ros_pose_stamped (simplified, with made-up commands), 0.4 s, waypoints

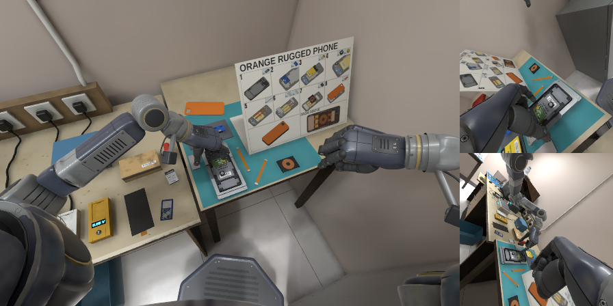R 350 -172 221, 23 40 -89, 11 90 43, 0, tips 21 44 80, 17 48 124, 6 43 74, -10 40 66, -22 39 60. L 422 100 79, 0 0 -100, -31 95 0, 46, tips 15 -4 127, 15 -87 122, 7 -43 74, -10 -40 66, -22 -39 59. Base. Head 6 56. Camera 103 7 604, 55 6 -83, 11 -99 0
right_pose: {position: {x: 0.3497, y: -0.1723, z: 0.2215}, orientation: {x: 0.079, y: 0.969, z: 0.212, w: 0.100}}
right_gripper: {position: 0.0000}
right_thumb: {thumb_x: 0.0212, thumb_y: 0.0441, thumb_z: 0.0803}
right_index: {index_x: 0.0174, index_y: 0.0475, index_z: 0.1241}
right_middle: {middle_x: 0.0058, middle_y: 0.0434, middle_z: 0.0741}
right_ring: {ring_x: -0.0102, ring_y: 0.0403, ring_z: 0.0660}
right_little: {little_x: -0.0223, little_y: 0.0387, little_z: 0.0599}
left_pose: {position: {x: 0.4221, y: 0.1002, z: 0.0794}, orientation: {x: 0.156, y: -0.988, z: 0.001, w: 0.000}}
left_gripper: {position: 0.0464}
left_thumb: {thumb_x: 0.0152, thumb_y: -0.0038, thumb_z: 0.1269}
left_index: {index_x: 0.0154, index_y: -0.0872, index_z: 0.1218}
left_middle: {middle_x: 0.0066, middle_y: -0.0432, middle_z: 0.0740}
left_ring: {ring_x: -0.0097, ring_y: -0.0403, ring_z: 0.0659}
left_little: {little_x: -0.0215, little_y: -0.0391, little_z: 0.0592}
base: {forward: 0.0000, left: 0.0000, turn_left: 0.000}
head: {pan: 0.106, tilt: 0.979}

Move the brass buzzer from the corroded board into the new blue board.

right_pose: {position: {x: 0.3493, y: -0.1722, z: 0.2216}, orientation: {x: 0.079, y: 0.969, z: 0.213, w: 0.100}}
right_thumb: {thumb_x: 0.0212, thumb_y: 0.0439, thumb_z: 0.0807}
right_index: {index_x: 0.0174, index_y: 0.0476, index_z: 0.1241}
right_middle: {middle_x: 0.0058, middle_y: 0.0429, middle_z: 0.0746}
right_little: {little_x: -0.0223, little_y: 0.0387, little_z: 0.0598}
left_pose: {position: {x: 0.4399, y: 0.0917, z: 0.0677}, orientation: {x: 0.156, y: -0.988, z: 0.001, w: 0.000}}
left_gripper: {position: 0.0338}
left_thumb: {thumb_x: 0.0153, thumb_y: -0.0097, thumb_z: 0.1156}
left_index: {index_x: 0.0169, index_y: -0.0683, index_z: 0.1075}
left_middle: {middle_x: 0.0065, middle_y: -0.0432, middle_z: 0.0739}
left_ring: {ring_x: -0.0098, ring_y: -0.0403, ring_z: 0.0650}
left_little: {little_x: -0.0214, little_y: -0.0391, little_z: 0.0592}
base: {forward: 0.0001, left: -0.0001, turn_left: 0.000}
head: {pan: 0.103, tilt: 0.977}
